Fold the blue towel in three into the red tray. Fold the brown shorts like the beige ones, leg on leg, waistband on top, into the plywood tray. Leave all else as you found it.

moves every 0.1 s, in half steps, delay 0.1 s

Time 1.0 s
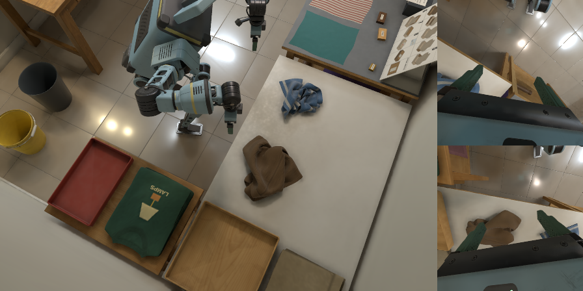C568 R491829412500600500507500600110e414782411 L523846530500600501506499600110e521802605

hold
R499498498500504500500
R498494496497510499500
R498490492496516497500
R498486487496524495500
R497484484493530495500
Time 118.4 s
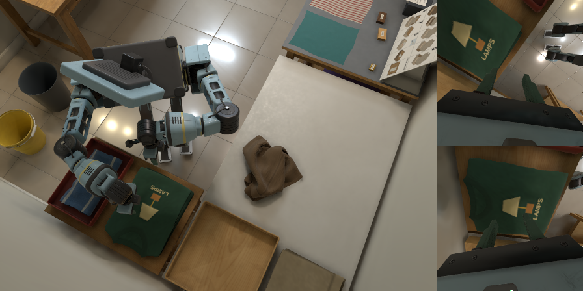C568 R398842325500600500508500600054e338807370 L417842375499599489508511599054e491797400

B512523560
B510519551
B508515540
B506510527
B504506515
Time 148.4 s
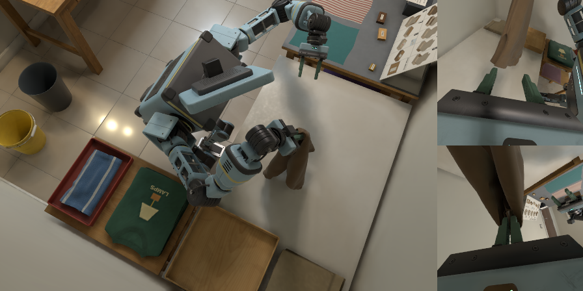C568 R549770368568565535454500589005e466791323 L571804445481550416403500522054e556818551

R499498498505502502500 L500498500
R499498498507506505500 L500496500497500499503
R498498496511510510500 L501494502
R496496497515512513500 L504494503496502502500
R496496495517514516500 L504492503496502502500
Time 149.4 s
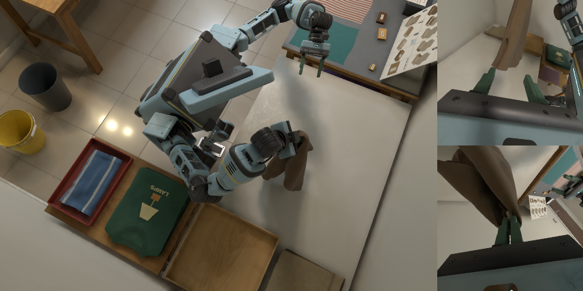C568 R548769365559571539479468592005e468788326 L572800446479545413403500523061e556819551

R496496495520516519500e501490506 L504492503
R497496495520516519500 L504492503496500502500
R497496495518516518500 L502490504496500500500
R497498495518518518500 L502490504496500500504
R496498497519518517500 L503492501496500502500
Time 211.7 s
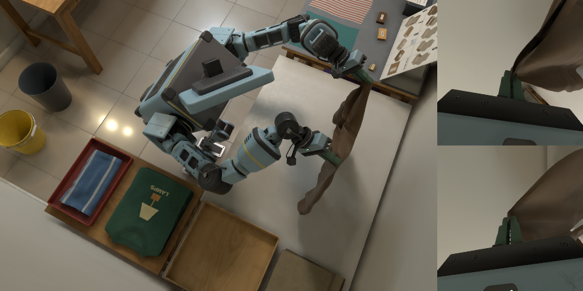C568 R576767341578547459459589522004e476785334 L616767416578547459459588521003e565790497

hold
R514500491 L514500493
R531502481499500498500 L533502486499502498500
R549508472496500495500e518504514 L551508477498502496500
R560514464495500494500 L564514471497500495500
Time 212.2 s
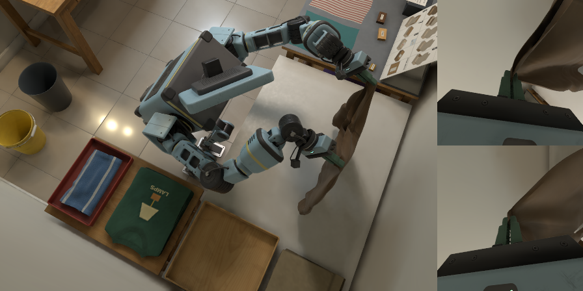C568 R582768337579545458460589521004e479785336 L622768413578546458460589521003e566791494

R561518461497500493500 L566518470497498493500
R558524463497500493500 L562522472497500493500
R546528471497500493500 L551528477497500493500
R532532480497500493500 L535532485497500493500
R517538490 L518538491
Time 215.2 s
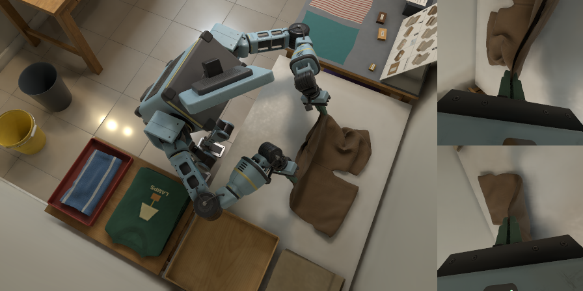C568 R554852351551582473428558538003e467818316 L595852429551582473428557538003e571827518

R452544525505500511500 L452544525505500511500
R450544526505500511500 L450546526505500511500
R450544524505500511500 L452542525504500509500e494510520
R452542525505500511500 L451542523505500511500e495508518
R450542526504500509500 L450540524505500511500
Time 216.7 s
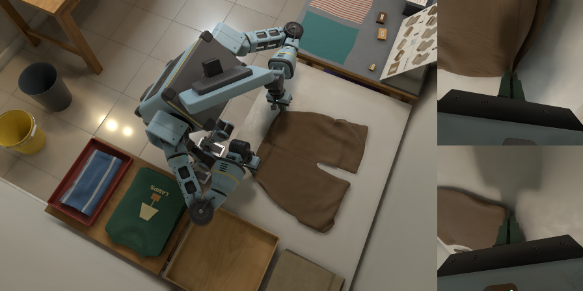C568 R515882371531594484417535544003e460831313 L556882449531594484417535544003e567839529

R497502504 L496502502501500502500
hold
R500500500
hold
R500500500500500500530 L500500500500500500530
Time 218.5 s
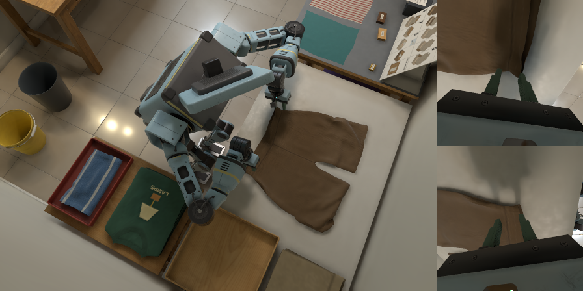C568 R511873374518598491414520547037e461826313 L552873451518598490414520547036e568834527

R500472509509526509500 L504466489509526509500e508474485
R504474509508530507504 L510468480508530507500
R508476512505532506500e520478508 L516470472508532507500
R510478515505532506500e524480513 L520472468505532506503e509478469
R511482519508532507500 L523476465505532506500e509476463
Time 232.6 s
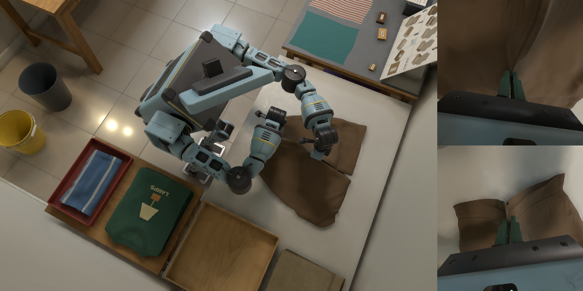C568 R537869408501600500546500589005e497819342 L586870384500600500545500589005e560821456

R500436496498490501500e497464504 L504436503496488502500
R500434491498488501500 L505432506498486501500
R499430489496486502500 L506428508498488501500
R496434487496486502500e487446502 L506434513498488501500
R497436484496486502500e483438502 L509434514498486501500
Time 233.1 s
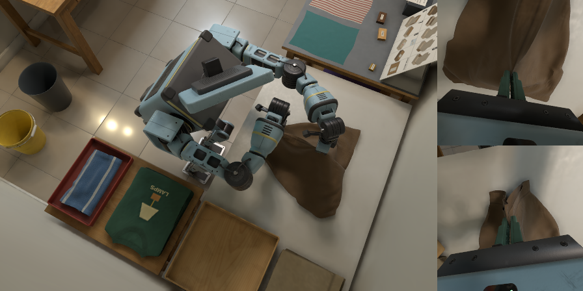C568 R537848406499600498535502594005e496805344 L587849386499600498536502593005e558809456

R497440484496486502500e483448502 L510440515498486501500
R498444483496486502500e481448502 L507446514496486500500
R500452482494484501500e485456505 L508454512494484501500
R501458484492484502500e490470507 L508460512492482502500
R500462482490482503500e493476508 L508468512490482503500
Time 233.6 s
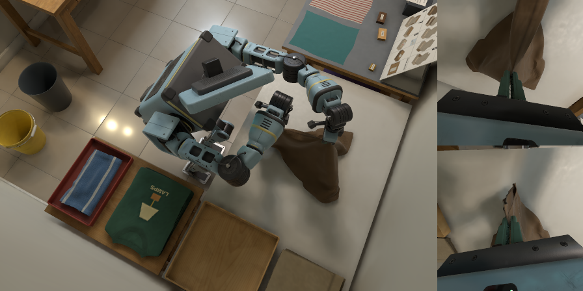C568 R536833402499600493522507597005e492793345 L589834389499600493522507597005e558803459

R504462480487480502500e490468511 L509468514487480502500
R505466478487480502500e486460513 L507468514487480502500
R505468478487480502500e491468513 L507470514487480502500
R508468474487480502500e495482509 L509472514487480502500
R510472475487480502500e497486508 L510476515488480503500
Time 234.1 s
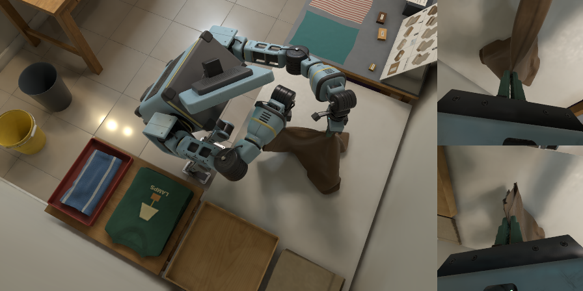C568 R537824397499599483505517598005e489786347 L591826393499599483505517598005e562801467

R512472474487480502500e495484509 L510476515488480503500
R512472474486480502500 L510476515487480502500
R512474474486480502500 L507478514487480502500
R512474474487480502500e491478509 L507478514487480502500
R512476474487480502500e485470510 L508480512487482502500
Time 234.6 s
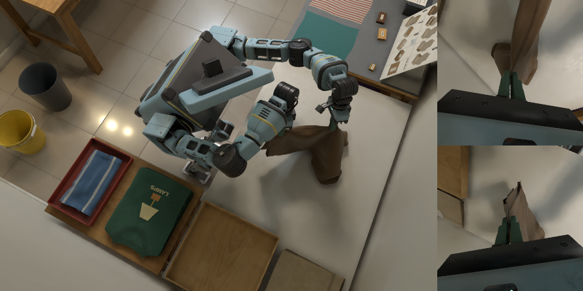C568 R540817389502596472486528595005e489782350 L594820397502596472486528595005e565800476

R514476473487480502500e486476509 L508482512487482502500
R515476475487480502500 L507482510486480502500
R515476475487480502500 L506482508486480502500
R516476477487480500500 L503482507487480502500
R516476477487480500500 L503484505489480501500
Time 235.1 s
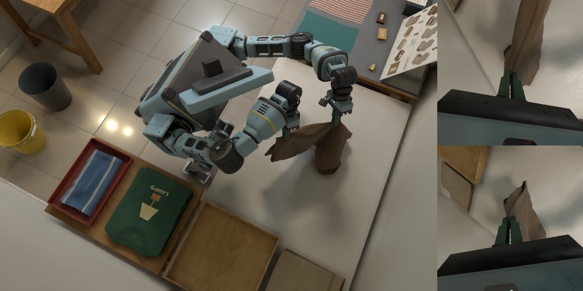C568 R545810381507592461466539586005e486776352 L596815400507591460467540586005e568801486

R516476477487480500500 L502484504488480499500
R517476476488482497500 L502484504488480497500
R518476478487482495500 L502484504486480498500
R518476478487480495500 L502484504485482496500
R520478477488480497500 L500486504487482495500
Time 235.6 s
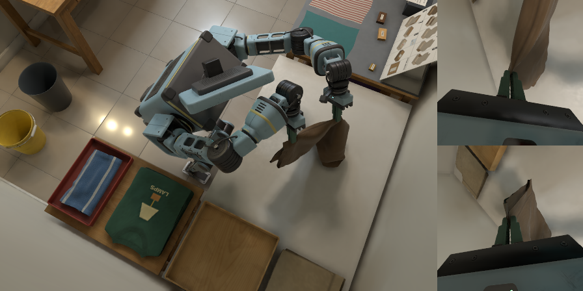C568 R549803375517586452453550573005e484774352 L597811401517586452452550573005e569802492

R520478477488480497500 L500486504488480497500
R521478479487480495500 L500486504488480497500
R521478479487480495500 L500486504488480497500
R521478479488480497500 L498486505488482497500
R521478479488480497500 L497488504488482497500
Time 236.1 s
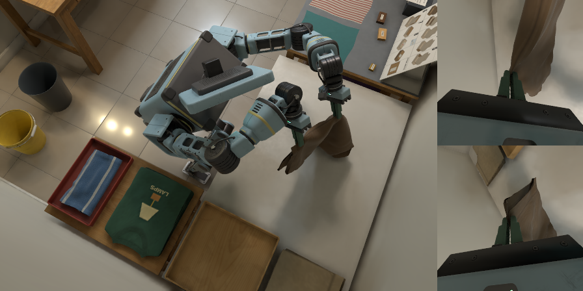C568 R555797369529579447442559556005e482773350 L597807402529579446442559556005e570802498

R522480481487480495500 L497488504488480497500
R522482481487480495500 L498490505488480497500
R524482480487480495500 L498490505487480495500
R524482480488480497500 L497490504487482495500
R522482481488480497500 L497490504489482496500e497490508
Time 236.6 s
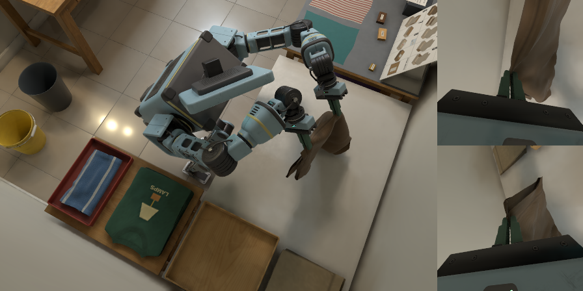C568 R562792363543571444436567537005e480773348 L596804403542571444436567537005e570802502

R523484482488480494500 L497492504491480495500
R521484483490480494500 L496492502490478494500
R521484483490480494500e496516478 L496494500490478494500
R523486484490478494500e500526473 L493494499491480495500
R525486483492478493500e506530475 L492494497491480495500
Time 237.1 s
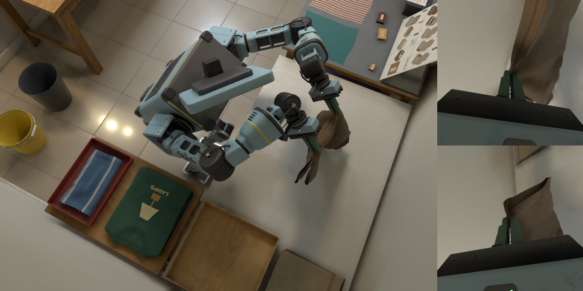C568 R568787358556564447434573517005e478777342 L596802404556564447434573518005e569800502

R523486484492480493500e505530478 L491494495491478495500
R522486485490480494500 L491494495493478495500
R522488485491480495500 L491496495493480495500
R520488486493482495500 L491496495493482495500
R515492490496486495500 L492498497494486496500
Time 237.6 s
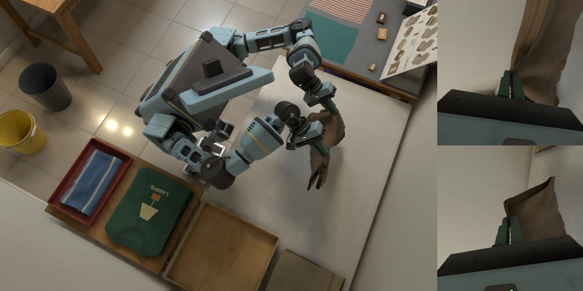C568 R574784354569557455436577499005e478782337 L593801403569557455436577499005e568797497

R509494496496490497500 L495498498496492497500
R505496497496494497500 L497498499497496499500
hold
hold
hold
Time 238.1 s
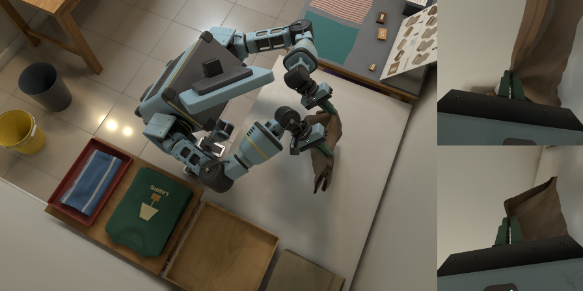C568 R576783353573554458438578493005e477783336 L592801402572555458437578493005e568797496

hold
hold
hold
hold
hold
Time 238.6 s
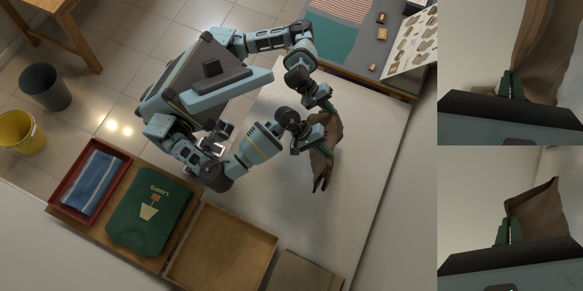C568 R576783353573554458438578493005e477783336 L592801402572555458437577494005e568797496

hold
hold
hold
hold
hold
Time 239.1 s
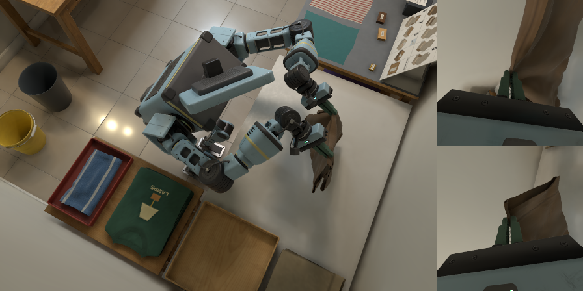C568 R576783353573554458438578493005e477783336 L592801402572555458437577494005e568797496

hold
hold
hold
hold
hold
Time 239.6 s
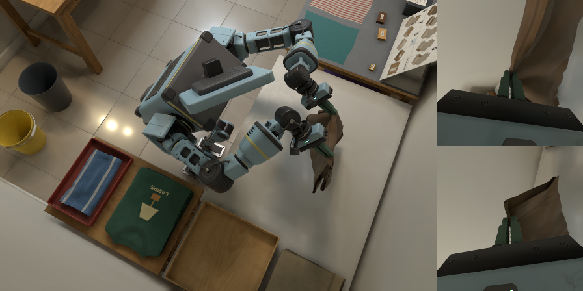C568 R576783353573554458438578493005e477783336 L592801402572555458437577494005e568797496

hold
hold
R503492501498498501500 L500498500497498499500
R505484502494496501500 L500496500495496498500
R506472504491496500500e510496511 L501494497493496499500
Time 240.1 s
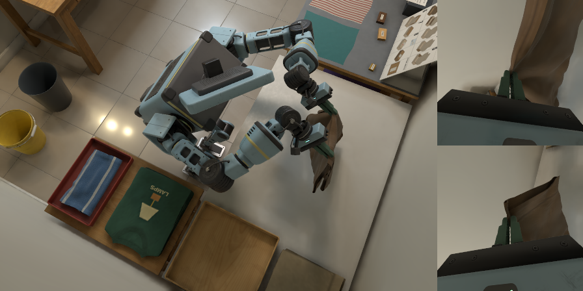C568 R577782353573554458438578492005e477783336 L592801402573554458437578492005e568797496

R509464505488496499500e516500515 L500492496489496501500
R512462507487494500500e516494519 L500490496487494500500
R514460506487494500500 L499490494487492500500
R512454507486492498500 L500488491487492500500
R512456507486492498500e510490520 L500490491486494498500
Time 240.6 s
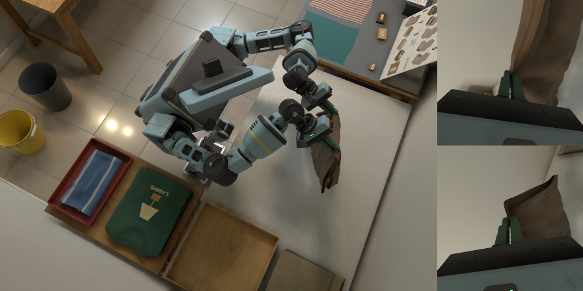C568 R580771354575549456438576479005e481780342 L593798400575549456438576479005e568797495

R513456509484492499500e518496523 L500490491484494499500
R516458510484492499500 L500490491484492499500
R514456511483492497500 L502490490484490499500
R512456512483490497500 L501490488484490499500
R512460512486490498500e510492522 L501490488486492498500
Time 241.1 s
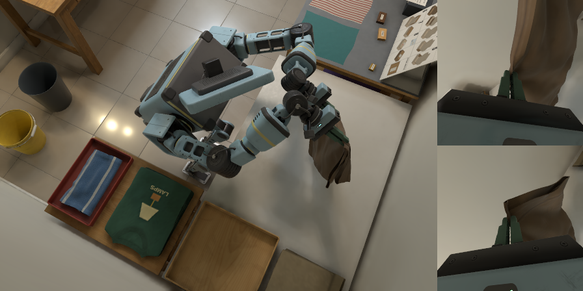C568 R584759357579542456442572463005e484777348 L593795398579542456442572463005e568798492

R512464512488492497500e514498520 L501490488488492497500
R511472510489494496500e512498516 L500494491488494499500
R508480507492496497500 L499496494493496499500
R502490504 L501496497497498499500
hold
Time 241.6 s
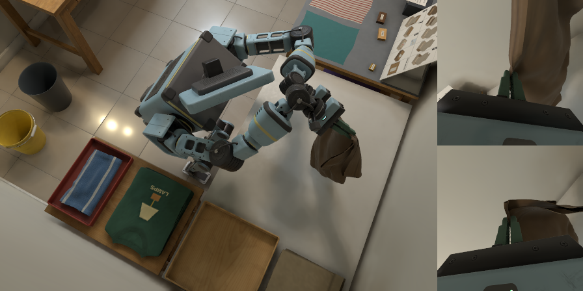C568 R587753359582537456445570455005e486777352 L593794395582537456444570455005e568799489

hold
hold
hold
hold
R500498500
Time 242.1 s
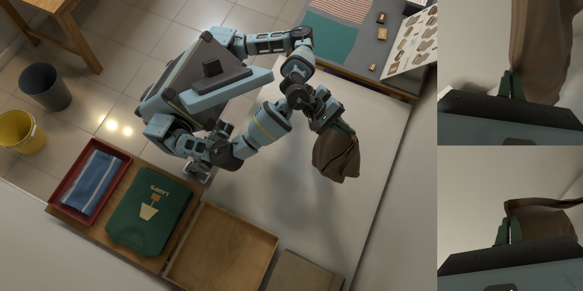C568 R586753359582537456445570455005e486777352 L593794395582537456444570455005e568799489

hold
hold
hold
hold
hold
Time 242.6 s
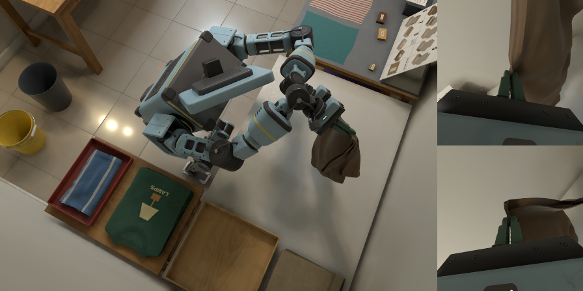C568 R587753359582537456445570455005e486777352 L593794395582537456444570455005e568799489

hold
hold
hold
hold
hold
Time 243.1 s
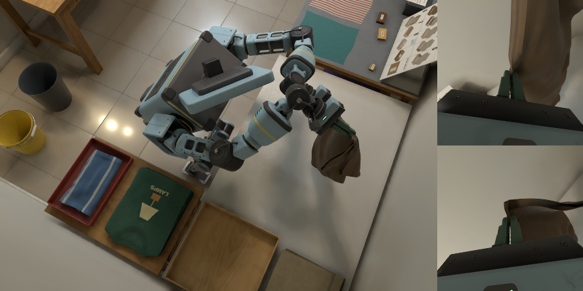C568 R587753359582537456445570455005e486777352 L593794395582537456444570455005e568799489

hold
hold
hold
hold
hold
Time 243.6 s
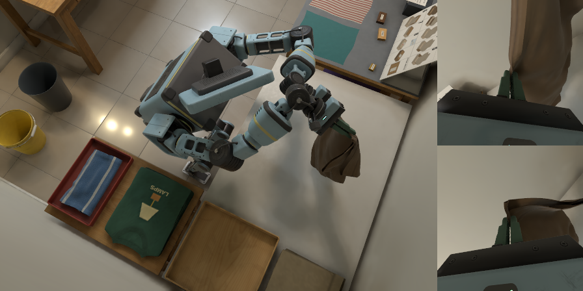C568 R587753359582537456445570455005e486777352 L593794395582537456444570455005e568799489

hold
hold
hold
hold
hold
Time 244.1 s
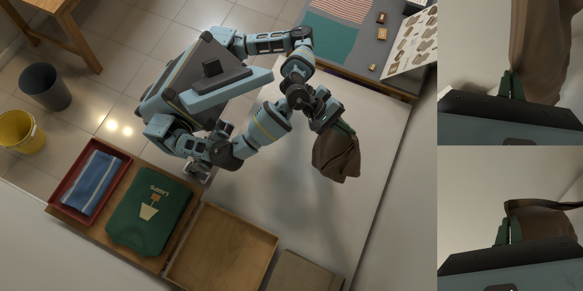C568 R587753359582537456445570455005e486777352 L593794395582537456444570455005e568799489

hold
hold
hold
hold
hold
hold
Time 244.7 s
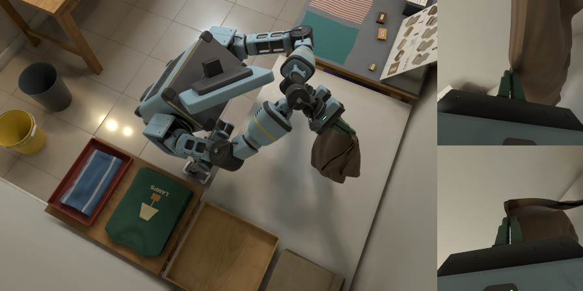C568 R587753359582537456445570455005e486777352 L593794395582537456444570455005e568799489

hold
hold
hold
R513500489 L515500490
R529500477501500497500 L535500481501500497500
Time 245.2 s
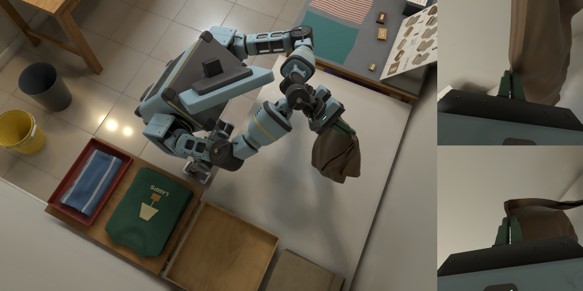C568 R587752359582537456445570455005e487777353 L594794395582537456444570455005e568799489

R548504466504500494500 L555502471504500494500
R557508457505500491500 L568502465505502491500
R556514455504500489500 L571504463505502491500
R552516457504502489500 L566506466505502491500
R543520464505502491500 L553510472506502488500e497504479
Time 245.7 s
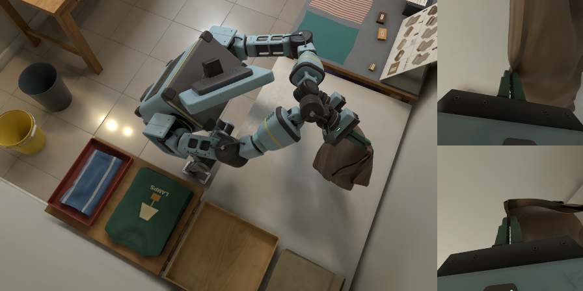C568 R600755348584534457449575458005e493781359 L610795387584534457448575458005e567801482

R530522474505502491500 L539510479506502488500
R515528481505502493500 L523514487505502493500
R503534488506504495500 L508522494505504497500
R491548495507506501500 L496540500506508504500
R483560502506508508500 L487556504506508508500
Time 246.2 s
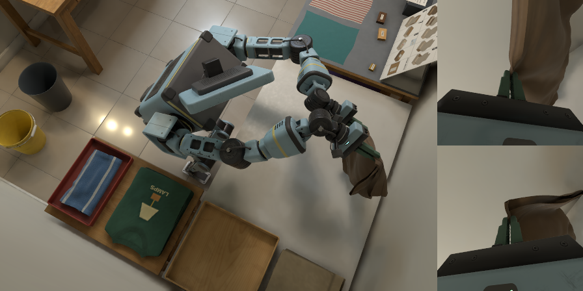C568 R606764342584531456452580464005e494787354 L618800382584532456451580465005e568804481

R478570506508508512500 L480566505507508510500
R474570506508508512500e488518466 L477570507508508512500
R470566506508510512500 L473564509508510512500
R467560509509510514500 L472556511509510514500
R465556515511508513500 L467552514511508513500
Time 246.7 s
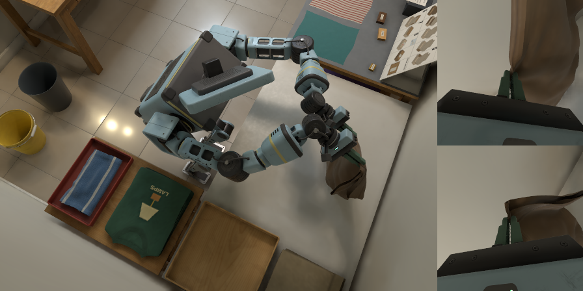C568 R599782344576543452441576474005e492793345 L611818384576543452441576475005e570810486

R460554515511508513500 L462552518511508513500
R456552515511510514500 L458550518511510513500
R454552515511510514500 L457546521510510515500e504508522
R453550518510508515500 L457546521510508515500e503504521
R452550516510510515500 L457544521511508513500
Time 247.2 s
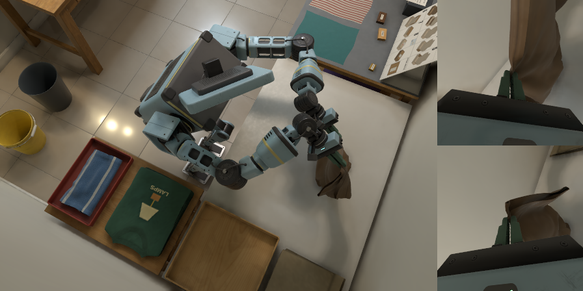C568 R587797348566557451430570487005e489797339 L600831389565557450429570487005e572814492

R454552515511510513500e490510483 L456544519511508513500
R455552513510508511500 L460542519511508513500
R455550513511508510500 L460542519511508510500
R455550513511508510500 L460542517511508510500
R455550513511508510500 L460540517511508510500
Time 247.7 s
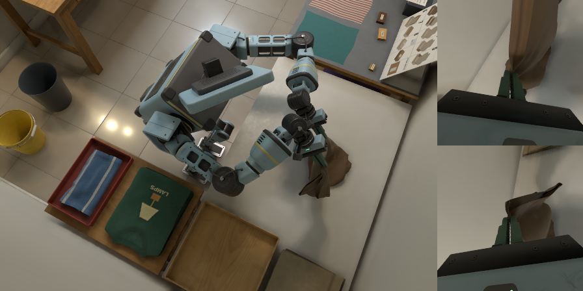C568 R574811352556568452422563499005e486802334 L589843395555568452422562499005e572817496

R452548512511508510500 L461538516511508510500
R452548510510506511500e485508483 L461536516511506508500
R452548510510506511500e478494482 L460536517511506508500
R452548510511508510500e473486482 L460536517510508511500
R452548510511508510500e476492483 L459534516510508511500
